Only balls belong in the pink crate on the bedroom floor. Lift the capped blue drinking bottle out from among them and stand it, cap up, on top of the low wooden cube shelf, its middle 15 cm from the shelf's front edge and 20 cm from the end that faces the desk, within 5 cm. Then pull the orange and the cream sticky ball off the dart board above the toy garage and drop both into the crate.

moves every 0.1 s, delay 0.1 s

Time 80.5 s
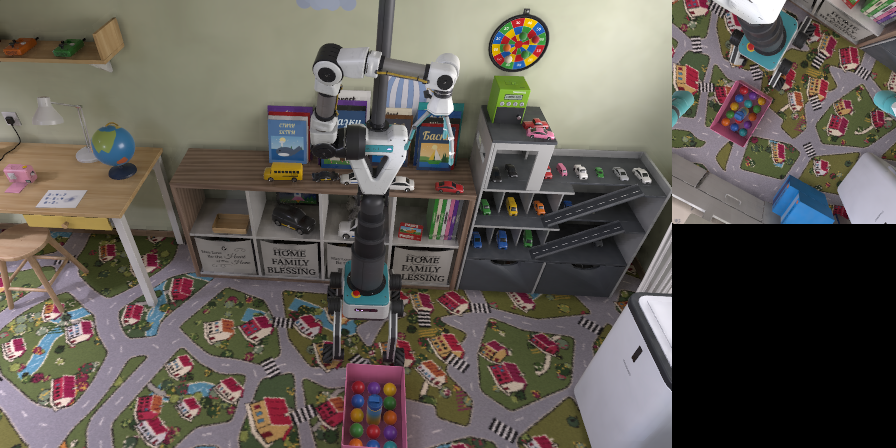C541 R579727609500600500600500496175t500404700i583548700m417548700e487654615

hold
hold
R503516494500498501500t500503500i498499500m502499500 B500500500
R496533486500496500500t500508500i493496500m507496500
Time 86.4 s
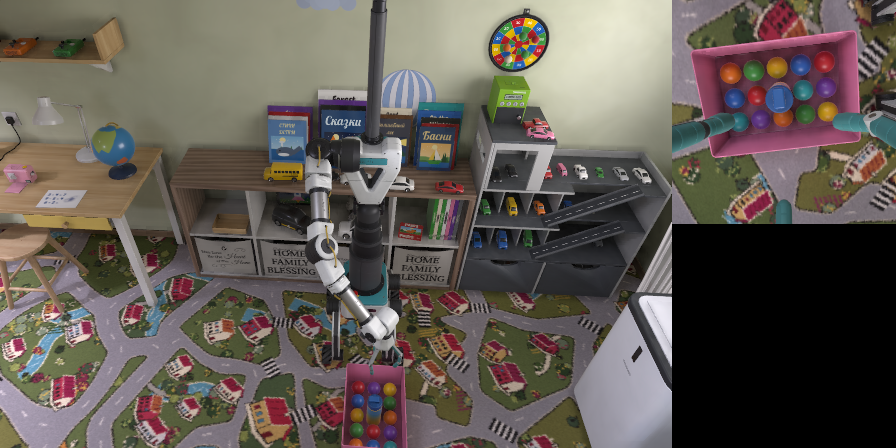C541 R541933523499600500565500576100t500443700i549528700m451528700e483802559

R500527501e495530492
R500528501501500500500e495531492
R500527502e494530491
R501528501e495531491
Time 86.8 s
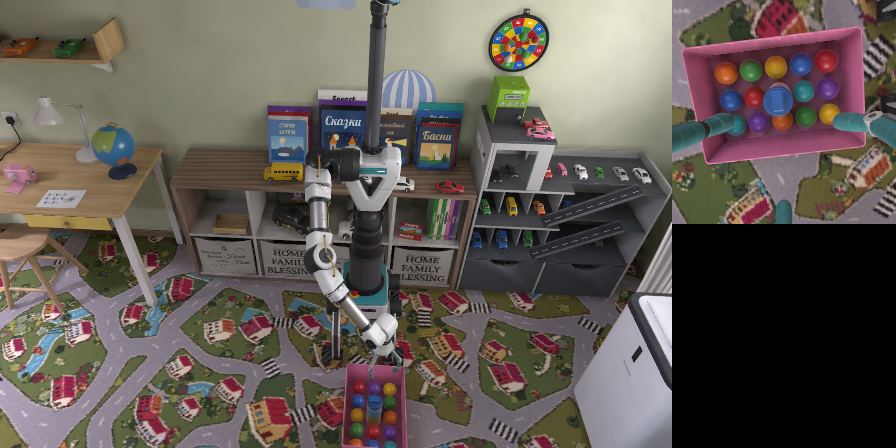C541 R541942524499600501565500576100t500443700i549528700m451528700e481811556

R501527501e494530490
R501528502e494531490
R500527501e493531489
R500527501e493531489
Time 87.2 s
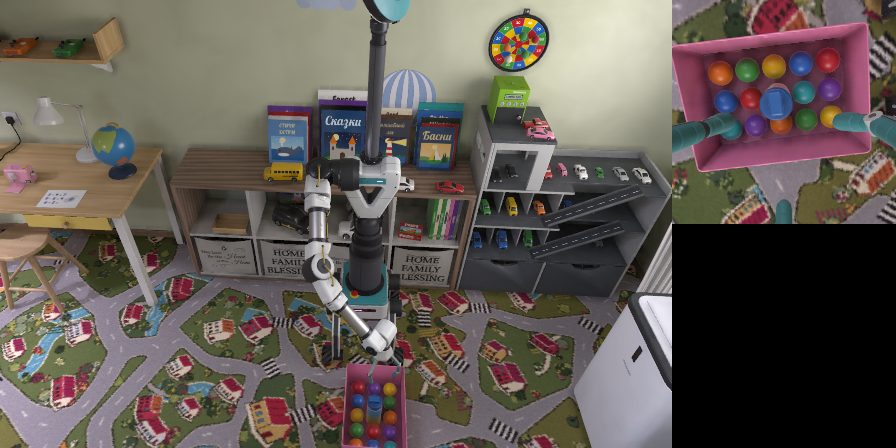C541 R541952524500600501565499576100t500443700i549528700m451528700e479821553

R500528501e494532489
R500527501e493531488
R501528501e493533488
R501527501e492533488
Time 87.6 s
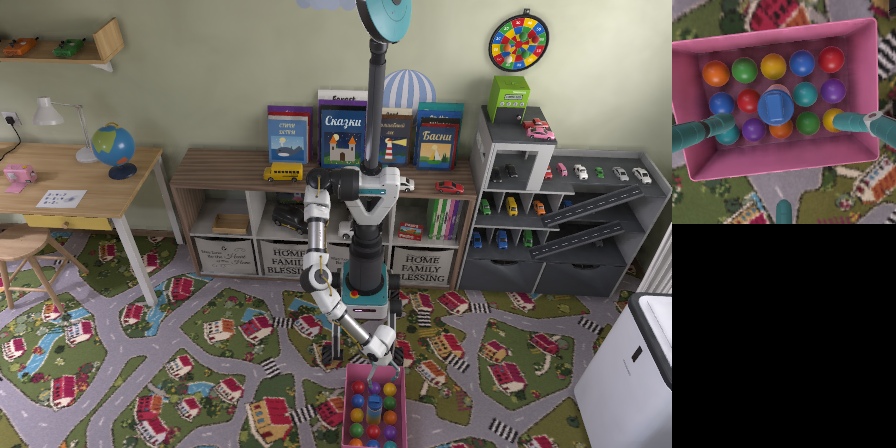C541 R541961524499600501565499576100t500443700i549528700m451528700e477830549

R501527500e492534488
R500526500e492534488
R500526500e492535488
R500526500e491535488
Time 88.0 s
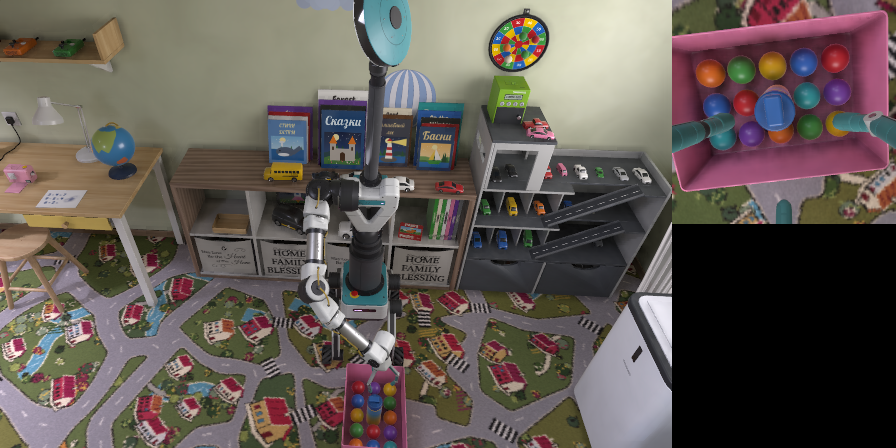C541 R541970524499600501565499576100t500443700i549528700m451528700e474841545

R501525499e491536488
R500522498499500500500e489535488
R500517498e488532489
R500511498e489526493
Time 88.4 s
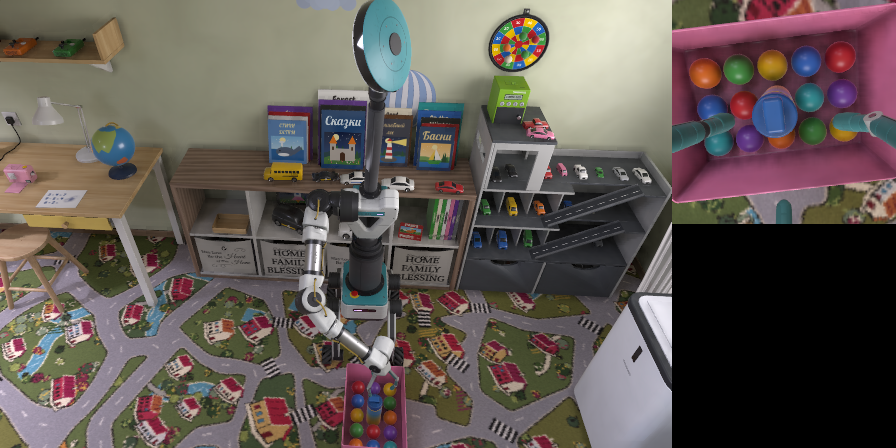C541 R541978523500600501565500576100t500443700i549528700m451528700e470854540

R500504498499500500500e493518498
Re496511501
hold
hold
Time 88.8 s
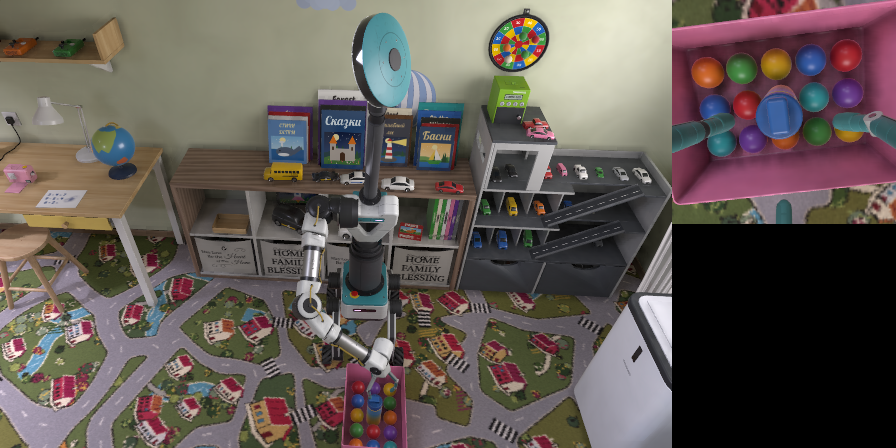C541 R541979522500600500565500576100t500443700i549528700m451528700e468858539

hold
R501500501
hold
R500506501t500505500i496498500m504498500
R498520500
R496537499i496498500
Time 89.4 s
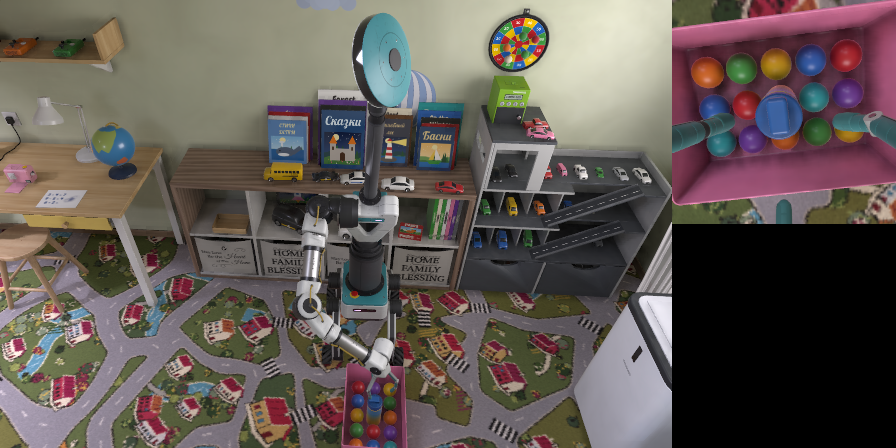C541 R541980522500600500565500576099t500444700i548528700m452528700e468858539

R495552498t500507499i491494499m509494499
R495559498t500501500i499499500m501499500
R496561499t500499500
R497558500
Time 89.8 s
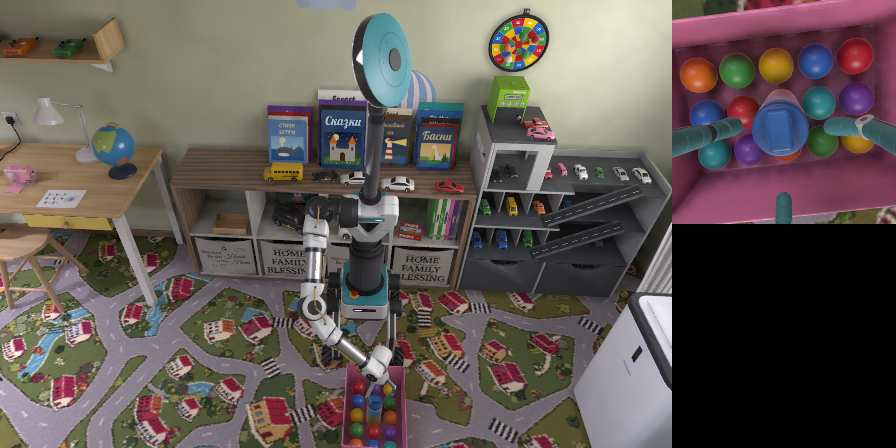C541 R540994522500600501565500576081t500452699i540523699m459523699e473867544

R498554500
R499548500
R499541500
R500531501
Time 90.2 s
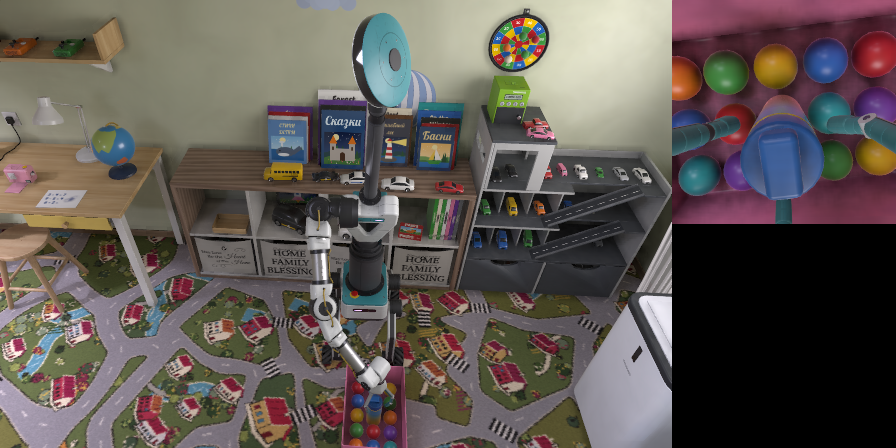C541 R539999521500600501565499576089t500449700i544525700m456525700e487879555

R499519501
hold
hold
hold
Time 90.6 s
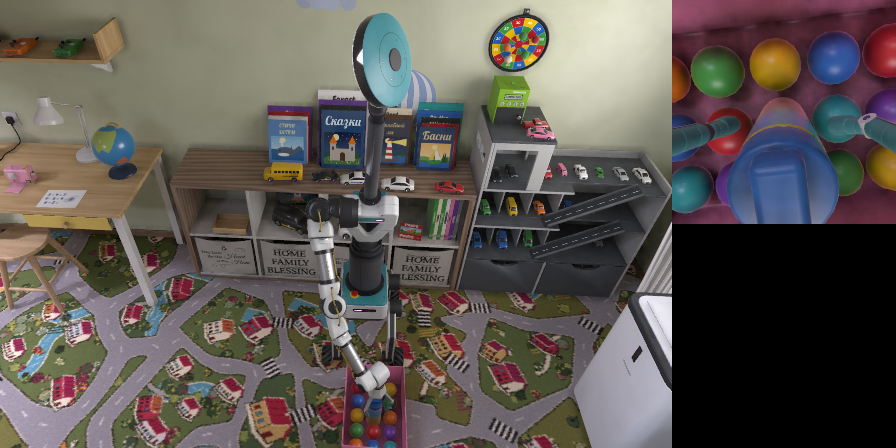C541 R539999521500600501565500576089t500449700i544525700m456525700e492881559

hold
Rt500502500i498499500m502499500
Rt500508500i493496500m507496500
Rt500512500i490494500m510494500
Rt500512500i489494500m511494500
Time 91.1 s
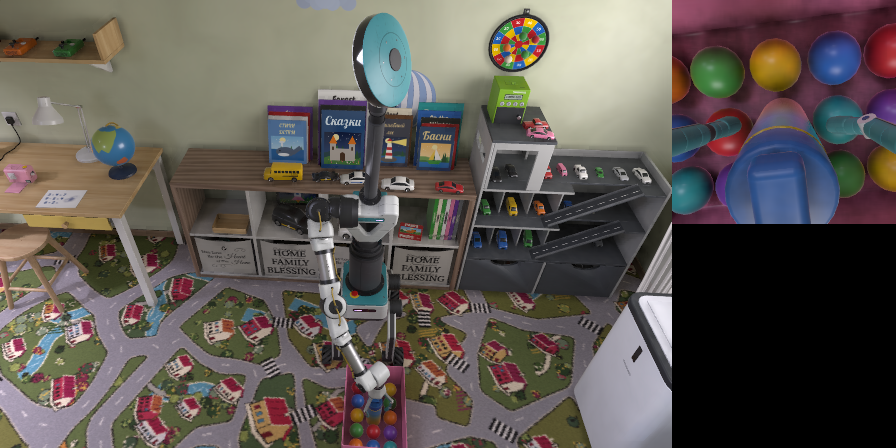C541 R539999521500600500565500576080t500454700i540523700m460523700e492881559

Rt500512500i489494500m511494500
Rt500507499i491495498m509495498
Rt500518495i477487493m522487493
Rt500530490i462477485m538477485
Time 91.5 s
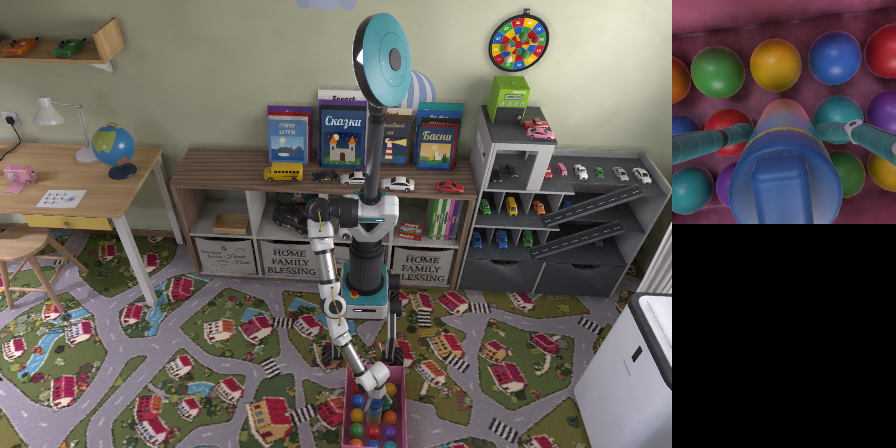C541 R539999521500600500565500576062t500462700i532519700m468519700e492881559

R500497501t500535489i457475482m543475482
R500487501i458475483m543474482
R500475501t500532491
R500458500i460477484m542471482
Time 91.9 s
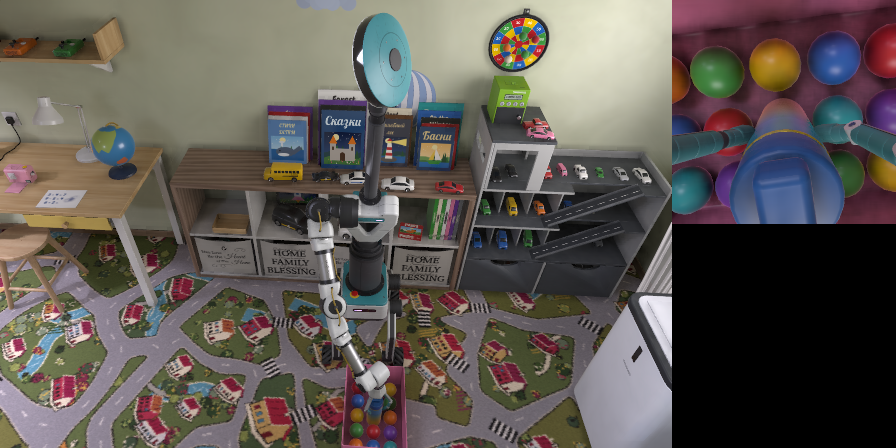C541 R539999521500600500565500576058t500465698i529517699m469521699e491881559

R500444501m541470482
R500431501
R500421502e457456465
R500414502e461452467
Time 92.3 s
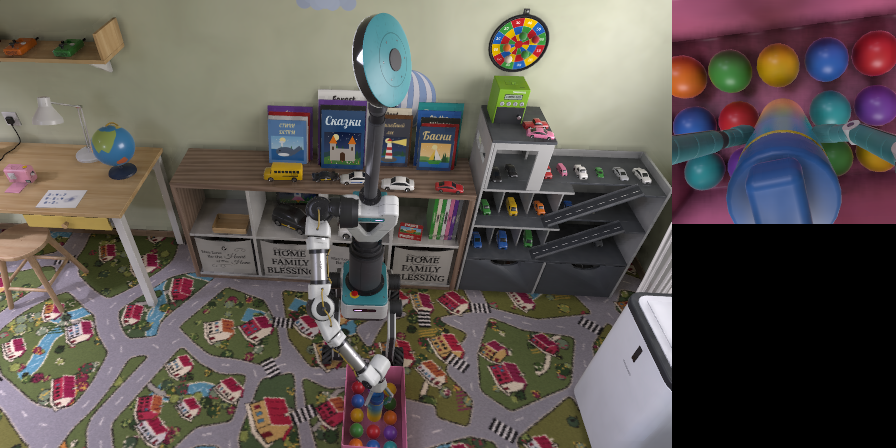C541 R539999521500600499565501576058t500465698i530517699m469520699e478873549

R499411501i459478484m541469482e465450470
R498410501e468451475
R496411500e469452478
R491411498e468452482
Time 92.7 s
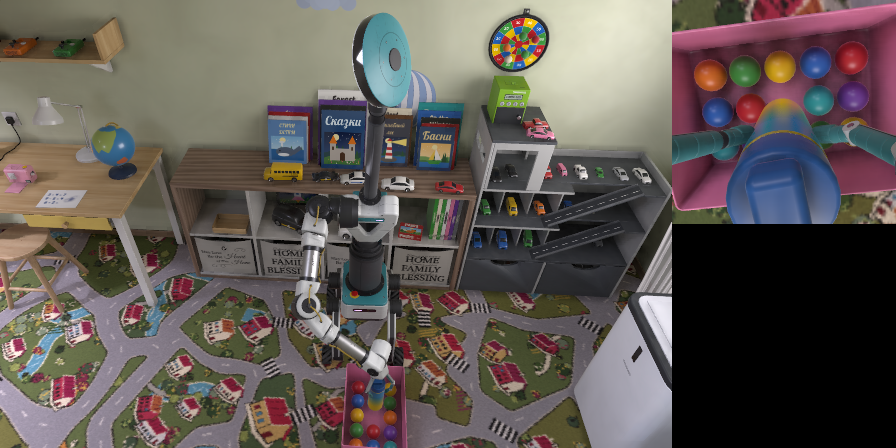C541 R539978521500600499565501576058t500464698i529517699m469520699e465857539

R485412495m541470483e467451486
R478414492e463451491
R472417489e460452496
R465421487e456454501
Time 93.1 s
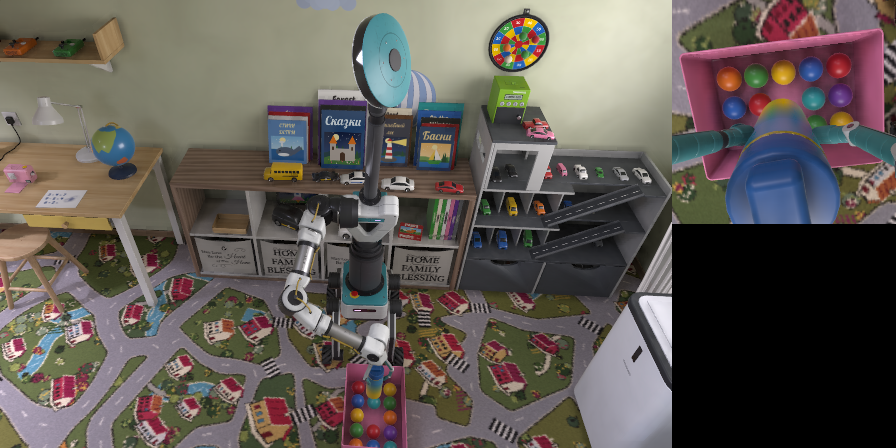C541 R534947519500600499565500576058t500464698i528517699m468519699e451837533

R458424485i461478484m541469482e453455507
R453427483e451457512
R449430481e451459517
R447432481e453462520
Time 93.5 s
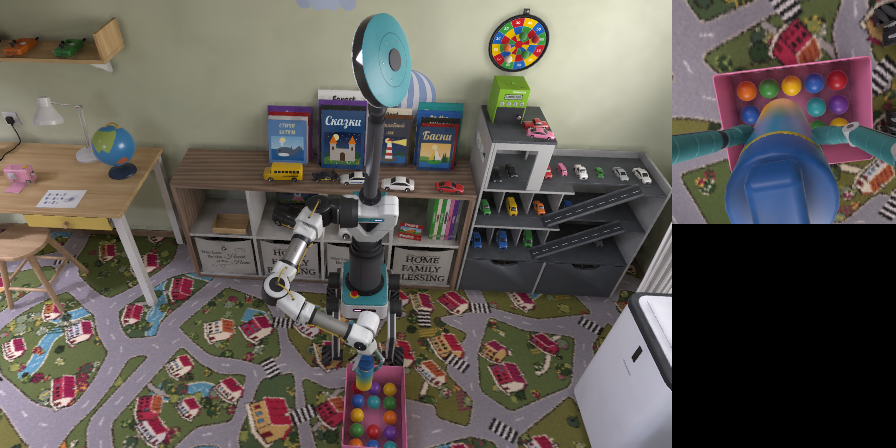C541 R522926515500600499565500576058t500464698i528517698m468519699e439826535

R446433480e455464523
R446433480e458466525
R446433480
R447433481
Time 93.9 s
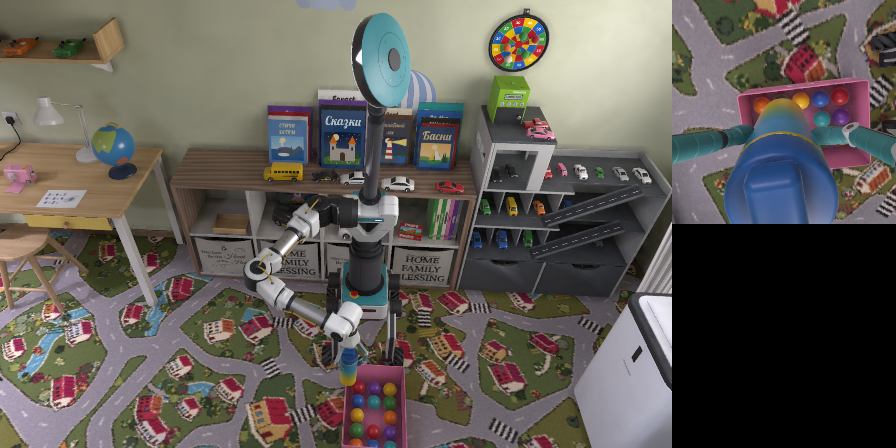C541 R503902507500600500565500576058t500464698i528518698m467518699e421811544

R447433480i463478485
R447433480
R446433480
R446432480
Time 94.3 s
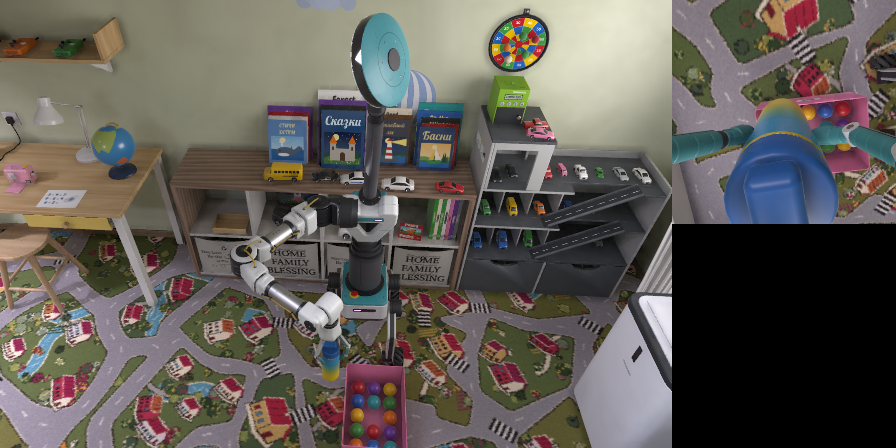C541 R487884502500600500565500576058t500464698i528517698m467518699e413804551

R446433481e483477521
R446432481e487475519
R446433481
R447432480
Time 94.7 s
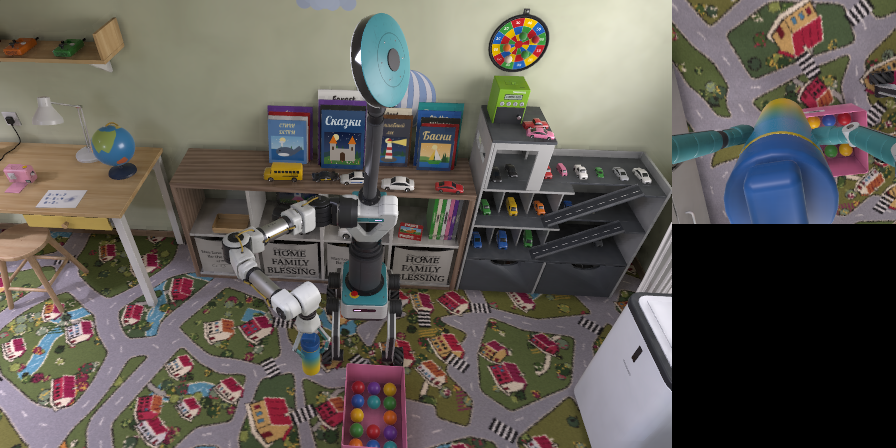C541 R470863495500600500565500576058t500464698i528517698m467518699e407797558

R447433480i464478486
R448434481
R449436482
R453440484
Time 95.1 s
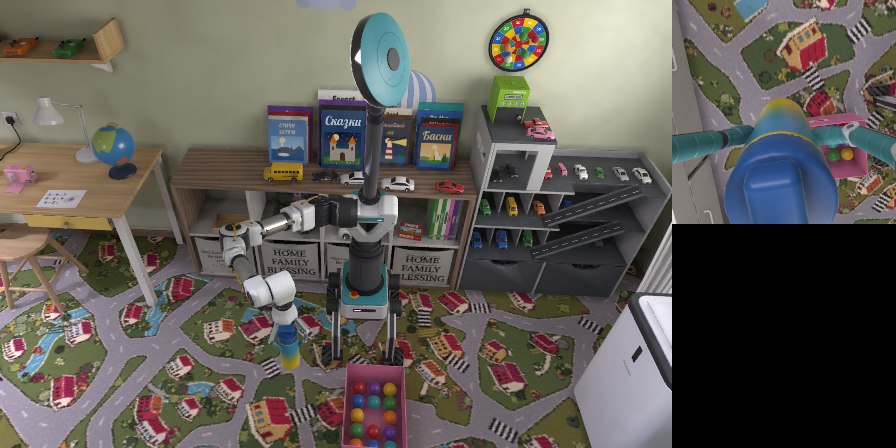C541 R452842488500600500565500576058t500464698i528517698m468518699e406789562

R457445485e510475498
R463452487e511472500
R468458489
R479470493t499533491i465478486
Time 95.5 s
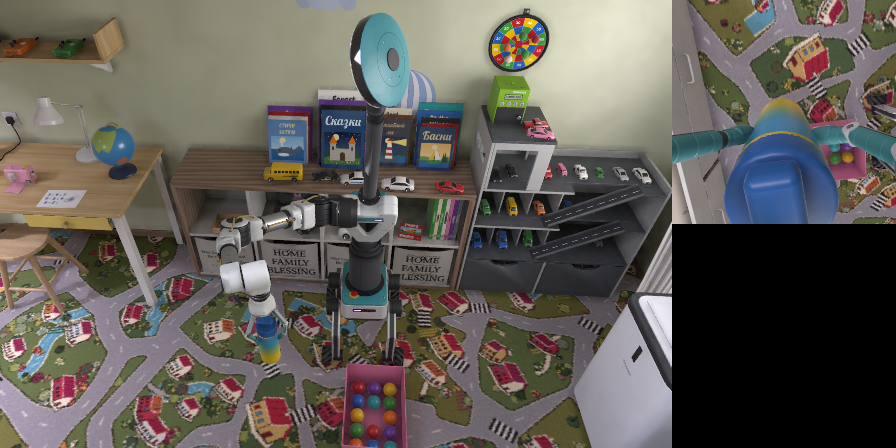C541 R436823482500600501565499576058t500464698i528517698m468518699e409779562

hold
R496493499
hold
Rt499533491i466479487m542469481
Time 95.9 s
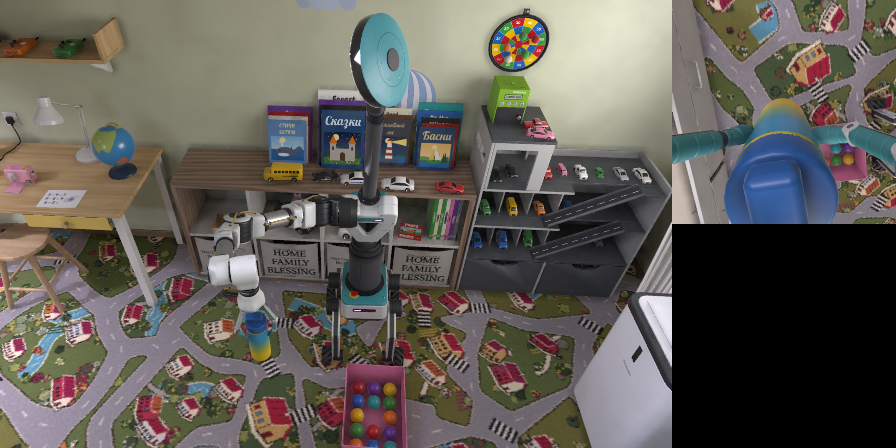C541 R432818480500600500565500576058t500464698i528517698m468518699e410777561

hold
B500497500
B500490499
B500478497
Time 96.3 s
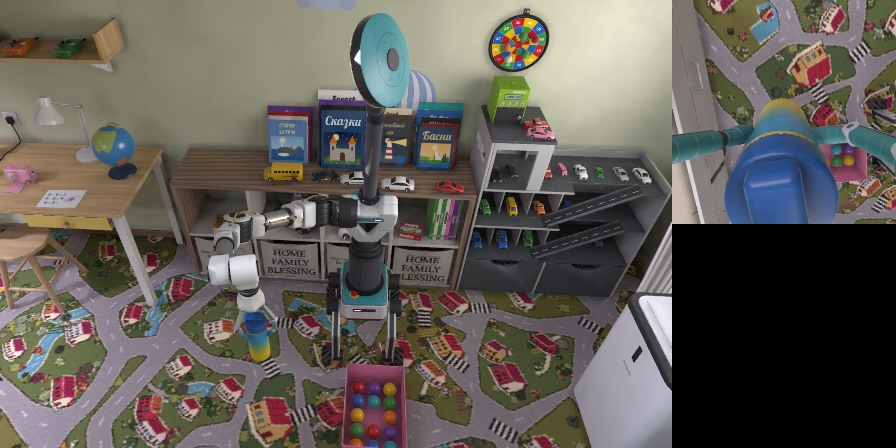C541 R432818480499600500565500576058t500464698i528517698m468518699e409777562

B499465495
B499453493
B499445492
B499439492
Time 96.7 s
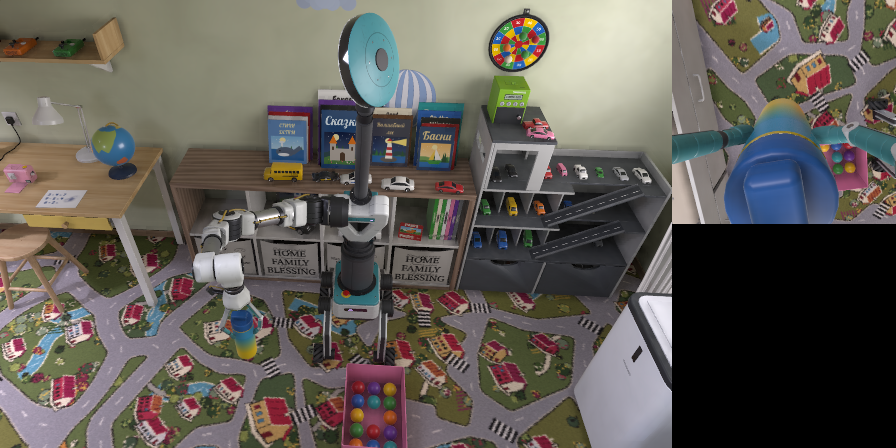C541 R417817483499600500566500575058t500464698i528517698m468518699e395777564

Rt499533491i467479488 B499436491
B499436490
B498438490
B498441491
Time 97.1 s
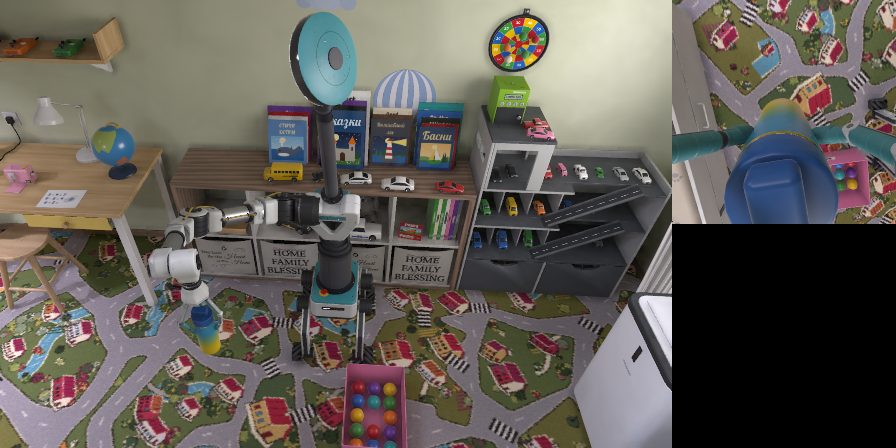C541 R384818487500600500568500573058t500464698i528517698m468518699e366777570

B499447493
B500456494
B499467495
Rt499533492i468480489 B499479496
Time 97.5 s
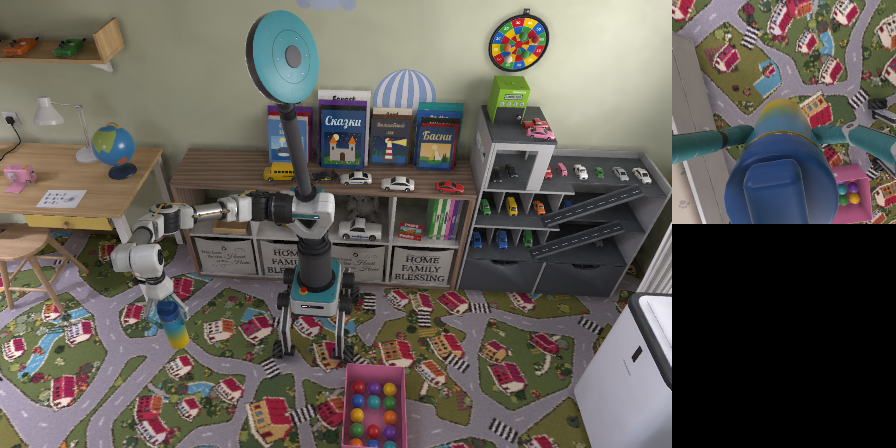C541 R358818492500600500570500572058t500464698i528517698m468518699e342777574

Rt499533492 B500491498
Rt499533491 B502498495
Rt499534491m543468480 B505499487
B508497477
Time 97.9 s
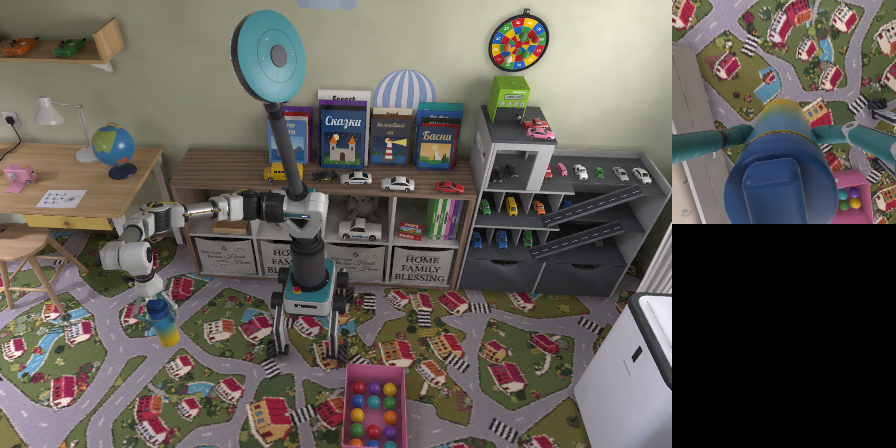C541 R351818494500600500571500571058t500464698i528517698m468518699e336776576

Rt499533491i469480489 B512495468
B515493459
B518493451
B520492443
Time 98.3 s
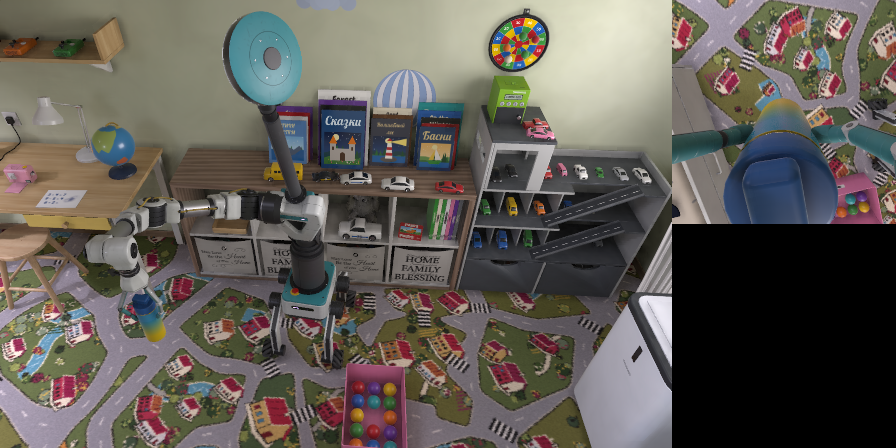C541 R335818500499600500577500564058t500463698i529516698m468518699e326777584

B523492436
B525491430
Rt499533491i469482489m542468480 B527490425
B528489421
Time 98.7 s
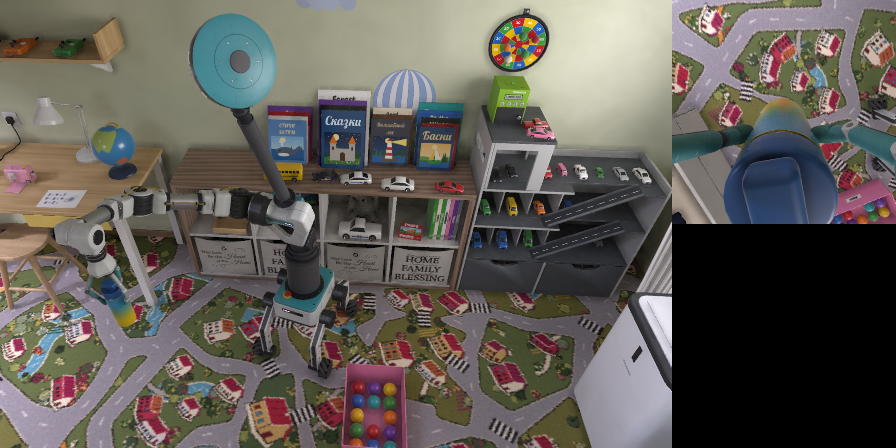C541 R302818517500600500587500549058t500463698i529516698m468518699e310777601

B528488419
B529488417
Rt499533491i470482490m541468480 B530488416
Rt499533491 B529488417
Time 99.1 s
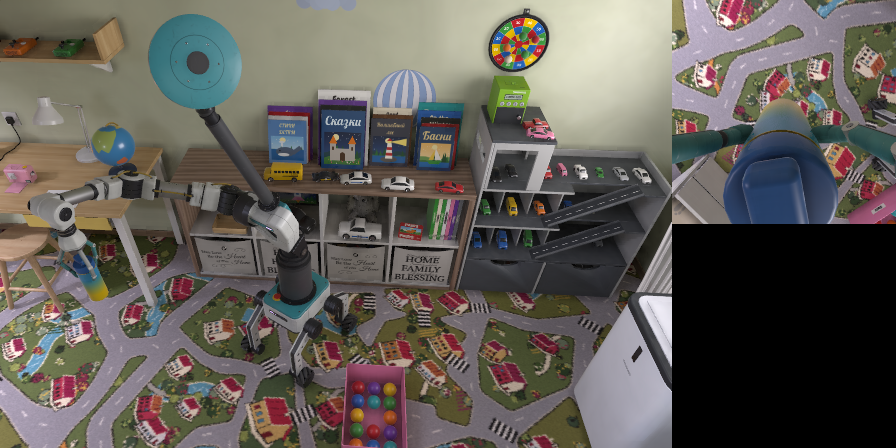C541 R263818553500600500597500524058t500463698i529517698m468518699e291777635

Rt499533491 B528488419
Rt499533491m541468481 B527489422
Rt499533491i471482490 B526490426
Rt499533491 B525490431
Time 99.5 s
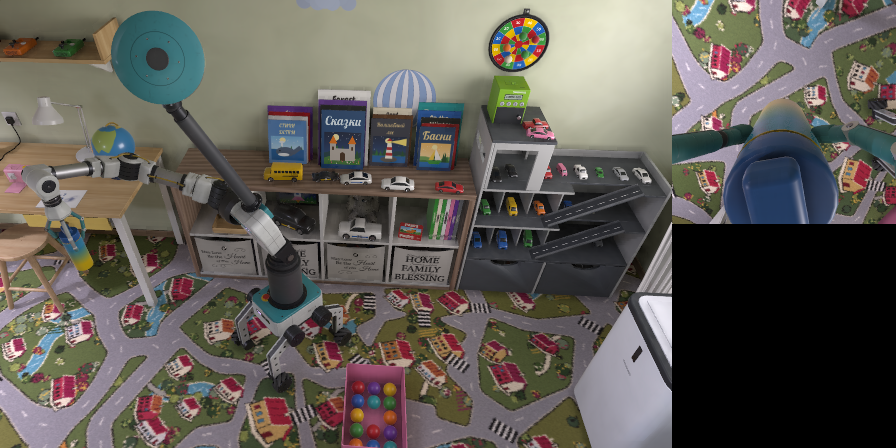C541 R237818592500600500600500501058t500463698i529516698m468518699e283777664

Rt499533491 B523491437
Rt499533491 B520493445
Rt499533491m541468480 B517494452
Rt499533491 B514495460
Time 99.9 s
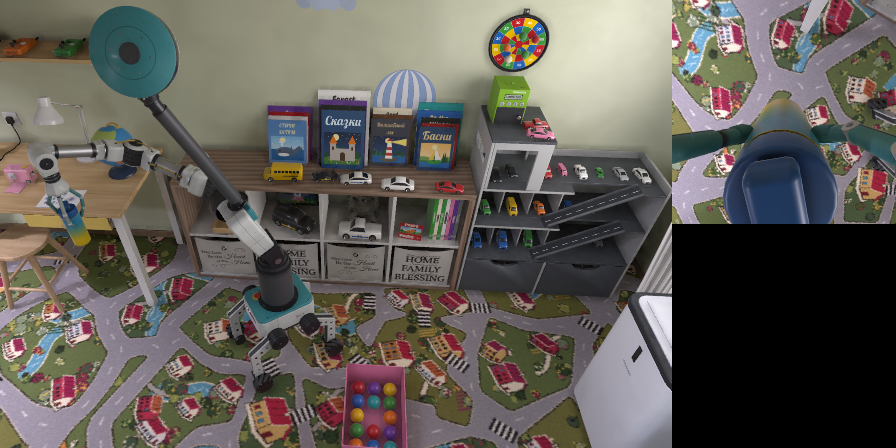C541 R223818624500600500599500483058t500463698i529516698m468518699e282777686

Rt499533491 B511496470
Rt499533491i471483491m540468481 B507497479
Rt499533491 B504499489
Rt499533491 B501500494
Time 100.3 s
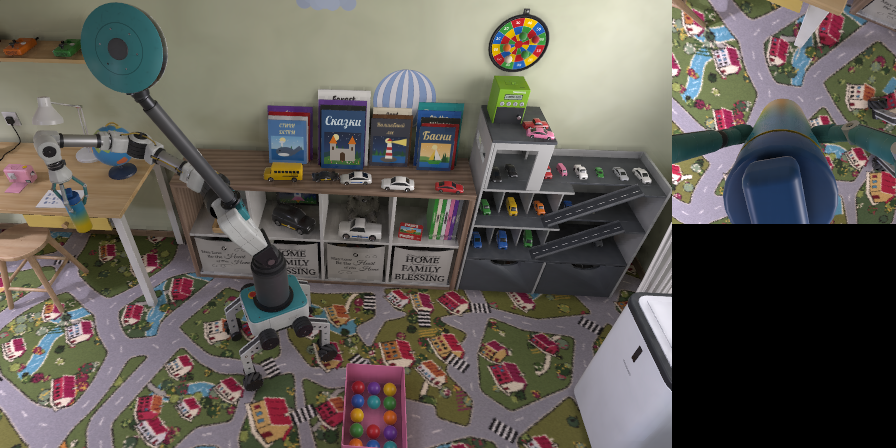C541 R220818639500600500597500475058t500463698i529516698m468518699e283777694

R502497498t499533491 B499502491
Rt499533491m540467480 B497504482
Rt499533491 B496506471
Rt499533491 B496508461
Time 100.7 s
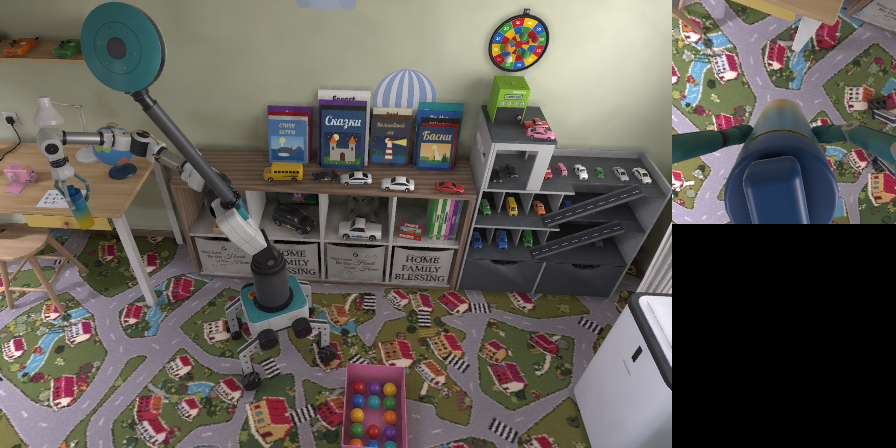C541 R221818645500600500596500472058t500463698i529517699m468518699e285777698

Rt499533491m540467481 B495510451
Rt499533491 B494512443
Rt499533491 B493514436
Rt499533491 B492515430
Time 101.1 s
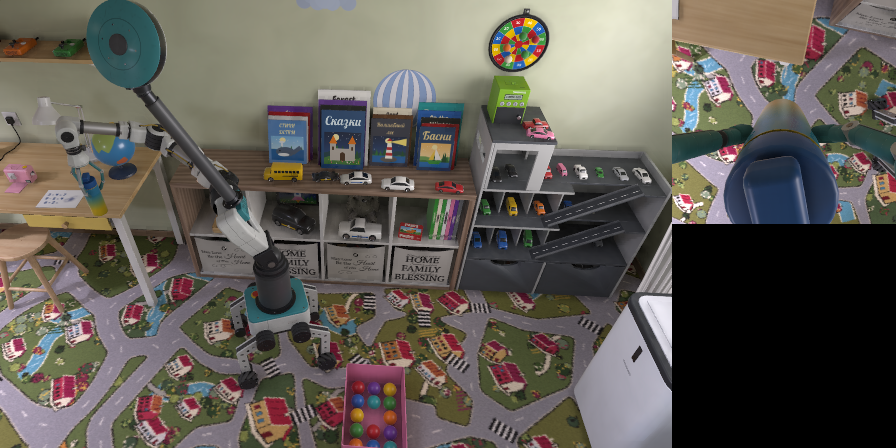C541 R228818669500600500591500459058t500463698i529516699m468518699e300777713

Rt499533491 B492516424
Rt499533491 B492517421
Rt499533491i472484491 B491518418
Rt499533491 B491518417
